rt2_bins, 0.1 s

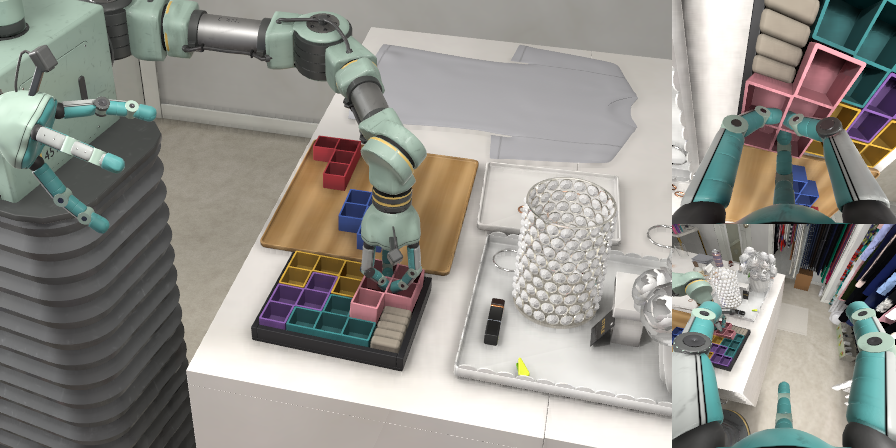R 407 -264 440, 88 26 -39, 13 -93 -33, 142, tips 0 -82 147, 71 41 147, -71 41 147. L 602 107 51, 1 -4 -100, -57 -82 2, 3, tips 0 5 145, 10 -4 145, -11 -6 145. Base. Camera 1025 -1026 1059, -33 73 -59, 91 41 -1

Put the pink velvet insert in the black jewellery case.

0 128 128 128 128 128 128 0 128 128 128 128 128 128 128 128 128 128 128 125 128 128 128 255 128 128 128 128 128 128 128 128 128 128 128 128
